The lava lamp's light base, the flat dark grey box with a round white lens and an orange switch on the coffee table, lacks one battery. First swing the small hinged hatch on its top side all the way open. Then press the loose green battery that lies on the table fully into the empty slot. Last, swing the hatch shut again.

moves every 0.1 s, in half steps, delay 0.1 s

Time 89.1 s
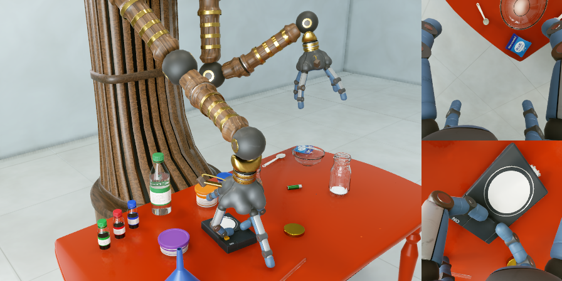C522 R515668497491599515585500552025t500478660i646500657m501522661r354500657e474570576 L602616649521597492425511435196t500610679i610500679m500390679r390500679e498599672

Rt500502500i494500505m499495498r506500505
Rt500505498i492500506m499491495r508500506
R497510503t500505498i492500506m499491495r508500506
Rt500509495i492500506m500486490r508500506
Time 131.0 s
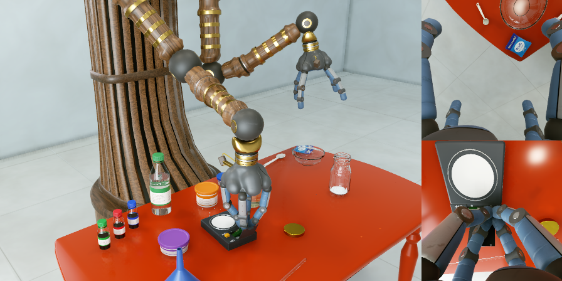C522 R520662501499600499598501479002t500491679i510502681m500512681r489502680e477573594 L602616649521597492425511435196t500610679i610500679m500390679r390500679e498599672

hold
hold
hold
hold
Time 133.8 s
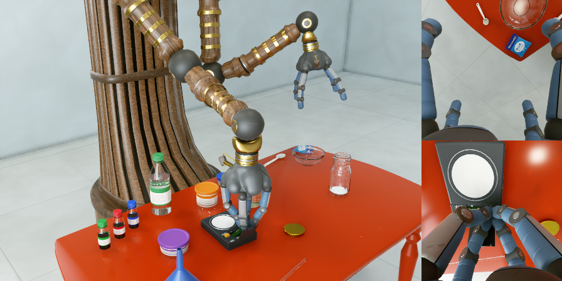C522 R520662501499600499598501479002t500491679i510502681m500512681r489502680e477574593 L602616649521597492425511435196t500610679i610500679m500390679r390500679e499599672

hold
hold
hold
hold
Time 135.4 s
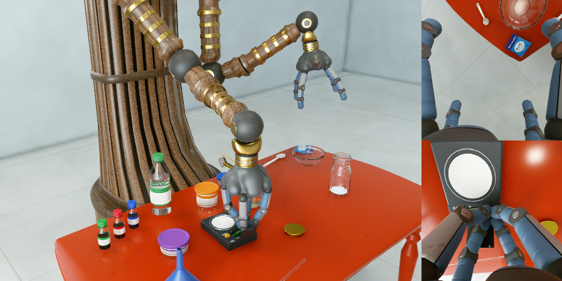C522 R521663501500600500598500480001t500489681i509499680m499510680r488499681e477573592 L602616649521597491425511435196t500610679i610500679m500390679r390500679e499599672

hold
hold
R493530501e497502501
R493514501e500502506
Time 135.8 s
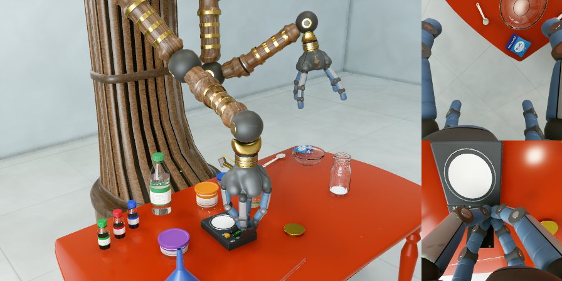C522 R521663501501600500598500480001t500489681i509500680m499510680r488499681e477573592 L602616649521597492425511435196t500610679i610500679m500390679r390500679e499599672

R493498501e499502508
R493482501498500499500t500509495i487500494m501488494r513501493e500502511
R494474500491500494500t500510494i485500492m501486492r514500492
R493476495486500492500t500511494i484500491m500485491r515500491
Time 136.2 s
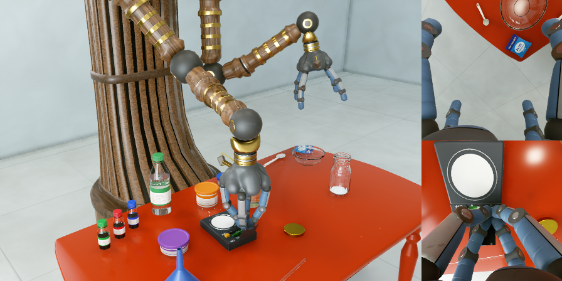C522 R520661500501600499598499480002t500490680i510500681m500511681r489500680e478574594 L602616649521597492425511435196t500610679i610500679m500390679r390500679e499599672

R490482492483498489500t500511494i483499490m501483491r517500491
R491486490481498488500t500512493i482499489m501482490r518500490
R492490493483500489500t500513493i481499488m501481489r519500489
R495492496489500491500t500507496i489500494m500490494r510500494
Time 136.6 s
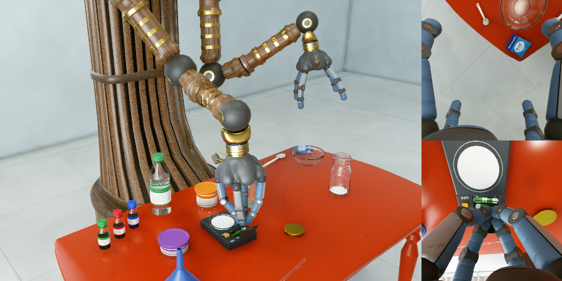C522 R519657498510598485597487481001t500490680i510500681m500510681r489500681e471580604 L602616649521597492425511435196t500610679i610500679m500390679r390500679e499599672

Rt500505497i492500496m500492496r508499496
R496500498
Ri492500495m500492495
Rm499492495r508499495
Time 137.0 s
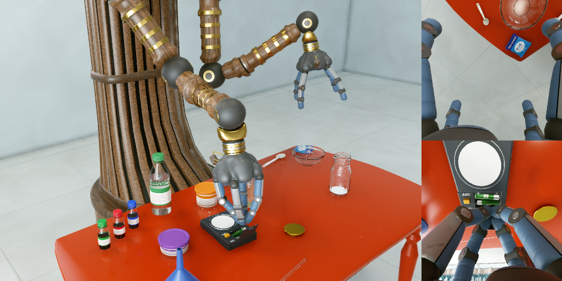C522 R519656498512598483597485482003t500489680i511500681m499511681r488500681e469581605 L602616649521597492425511435196t500610679i610500679m500390679r390500679e499599672

R499500502
Rt500505497m499493496
Rr508500496
hold
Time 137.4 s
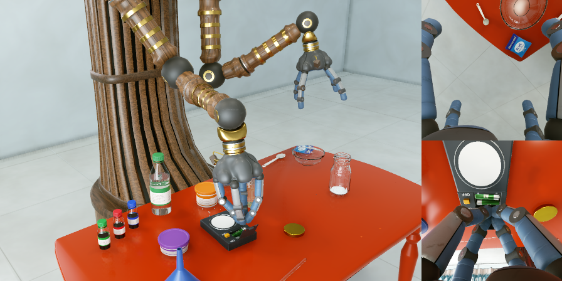C522 R519656498512598483597485482003t500489680i511500681m499511680r488500680e469581605 L602616649521597492425511435196t500610679i610500679m500390679r390500679e499599672

Rt500505497
Ri493501496m499493496
Rr507499496
hold
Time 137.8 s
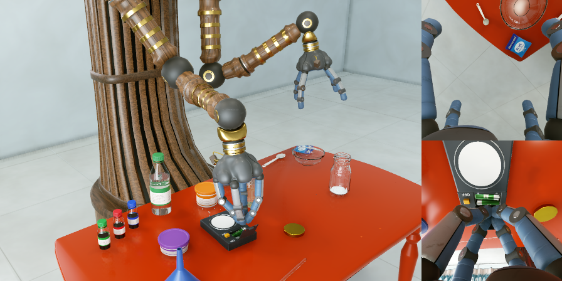C522 R519656498512598483597485482003t500489680i511501680m499511680r488500680e469581605 L602616649521597492425511435196t500610679i610500679m500390679r390500679e499599672

Rt500504497
hold
Ri493500496m498493496
hold
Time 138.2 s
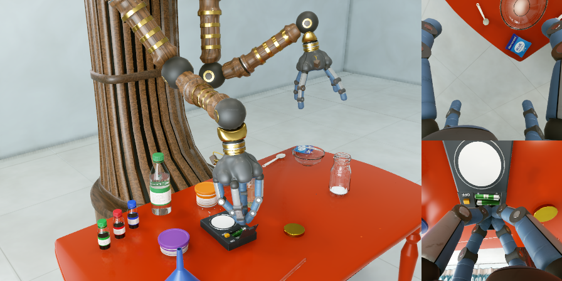C522 R519656498512598483597485482003t500488679i510500680m499511680r488499680e469581605 L602616649521597492425511435196t500610679i610500679m500390679r390500679e498599672

Rm498494496
hold
Rm499494496
Ri494501496
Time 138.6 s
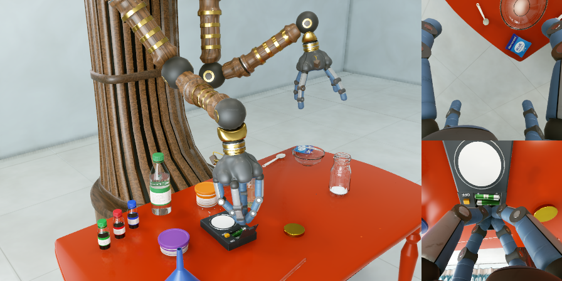C522 R519656498512598483597485482004t500488679i510500680m498511680r488499680e469581605 L602616649521597492425511435196t500610679i610500679m500390679r390500679e498599672

R497510501
R497522501500498500500
R497526501t500504498m499494497r506499496
R499520502498498499500
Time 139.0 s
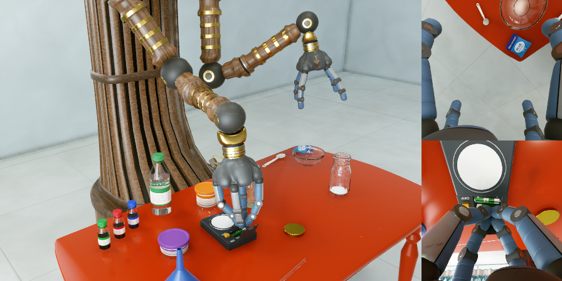C522 R518659498512598483597485482004t500489679i511501679m499512679r488499680e469582605 L602616649521597492425511435196t500610679i610500679m500390679r390500679e498599672

R499514502i494501497
R499512502r506500497e505496498
R499512502
R499514502t500503497
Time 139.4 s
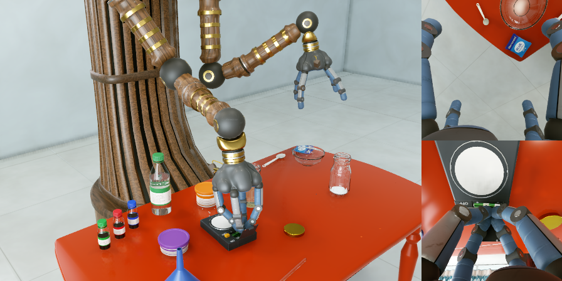C522 R519663498512598483597485483004t500489679i510501679m498512679r488499680e468582605 L602616649521597492425511435196t500610679i610500679m500390679r390500679e498599672

R497518501
R497518501t500507496i489500494m500488493r512500493
R497520501t500524485i467500475m501465474r535500474
R496524500t500535474i453499457m502451455r549500455
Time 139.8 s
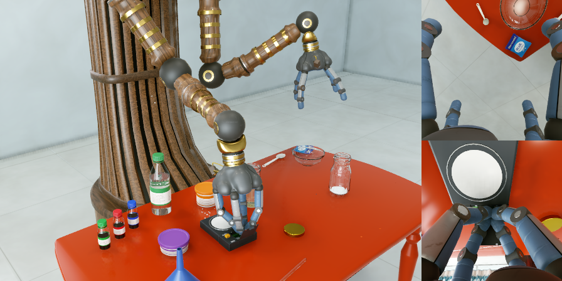C522 R519665498512598483597485483002t500490678i508502678m497512679r489499679e468582605 L602616649521597492425511435196t500610679i610500679m500390679r390500679e498599672

R496530498t500534474i453498457m502450455r549500455
R498534499t500533474i453497456m503449454r550500454
R497534501t500495502i503497502m503499500r500499500
R497534501t500499503i501496502m504495500r504499500
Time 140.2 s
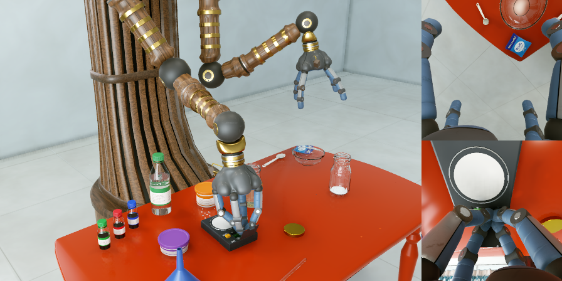C522 R518665498512598482597485483000t500494676i506505677m496512679r489501679e467582604 L602616649521597492425511435196t500610679i610500679m500390679r390500679e498599672

Rt500499503
hold
Rt500506496i488495493m504481489r519499489
Rt500522484i465495473m504458468r542499468
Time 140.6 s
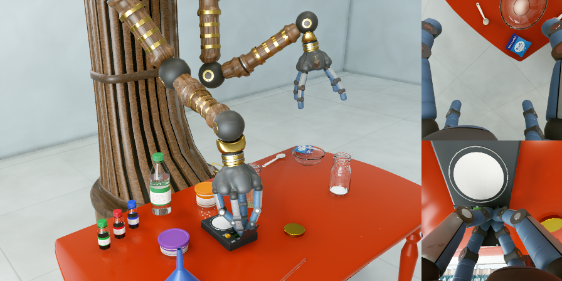C522 R518665498512598482597485483000t500493678i507505678m496513682r487501682e467582604 L602616649521597492425511435196t500610679i610500679m500390679r390500679e498599672

Rt500535469i450495449m504443443r557500443
R496530500t500538466i447495442m504441436r559500436
R497510501t500537467i448495443m505441437r558500437
R498488499m505442438r558500438
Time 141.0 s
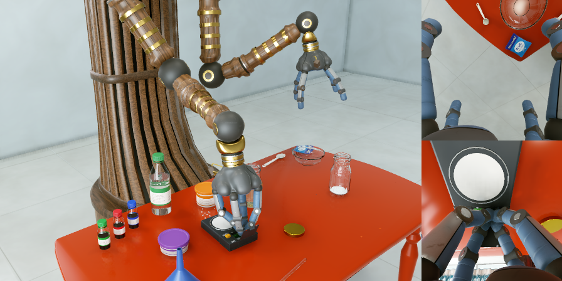C522 R518665498512598482597485483000t500495676i505506677m495511680r489499680e467583605 L602616649521597492425511435196t500610679i610500679m500390679r390500679e499599672

R498466499
R499446497e516488502
R500440489e526482495
R501446481
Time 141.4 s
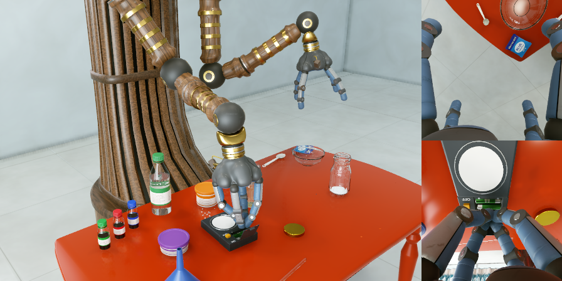C522 R518657497512598483597485483000t500494676i505506677m494511680r489499680e468582605 L602616649521597492425511435196t500610679i610500679m500390679r390500679e499599672

R502458479
R502470484
Rt500534472i452495451m505445445r554501445
R498496499t500529476i457496459m504450454r549502454
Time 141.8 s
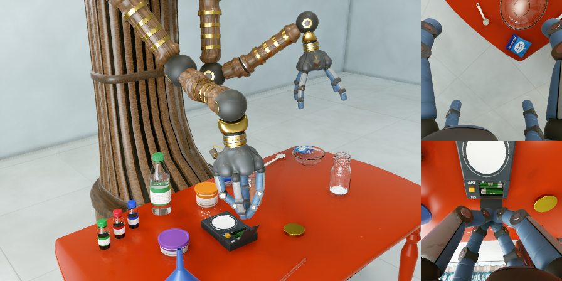C522 R519649494512598483597485483000t500494676i505506677m494511680r489499680e472579603 L602616649521597492425511435196t500610679i610500679m500390679r390500679e498599672

R497500501t500524481i463496468m504457463r543502463
Rt500519486i470497476m503464472r536502472
Rt500513490i478496484m503471480r528503480
Rt500507494i487496490m502480487r519503487
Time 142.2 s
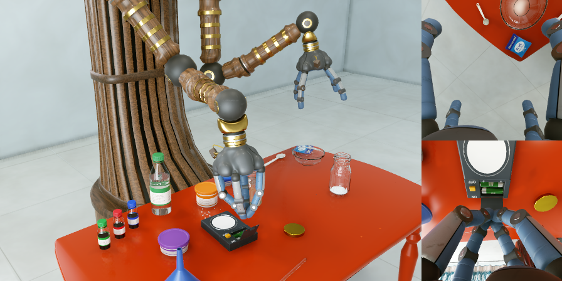C522 R519649494512598483597485483000t500493677i506505677m494511680r489499680e472579603 L602616649521597492425511435196t500610679i610500679m500390679r390500679e499599672

Rt500502498i496496497m502489494r510503494
Rt500499499i500496499m502494496r505503497
hold
Rm502494496
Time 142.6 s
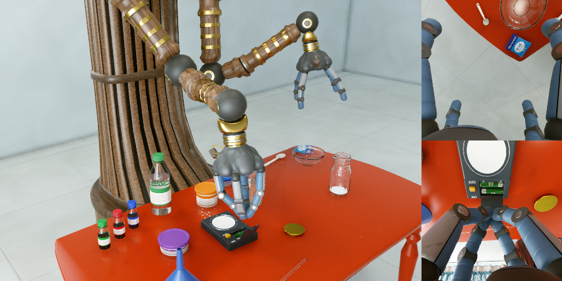C522 R519649494512598483597485483003t500490677i509504678m495512680r487499681e472579603 L602616649521597492425511435196t500610679i610500679m500390679r390500679e498599672

Ri498498499
hold
Rr506503497
hold
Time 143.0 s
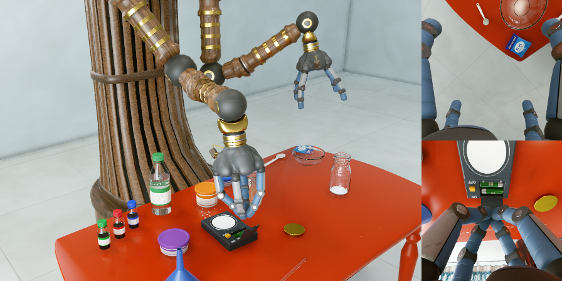C522 R519649494512598483597485483003t500489677i509503678m496512680r487499681e472579603 L602616649521597492425511435196t500610679i610500679m500390679r390500679e498599672

hold
hold
hold
Rr506502497
